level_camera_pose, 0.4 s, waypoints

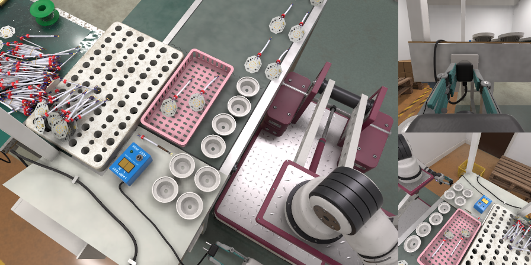R 52 1001 15, -85 -18 50, 51 0 86, 35. Camera 1660, 0 92 39, 100 0 0
R513750254415482550551500586035

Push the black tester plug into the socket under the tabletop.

R511751255414487550551499586001
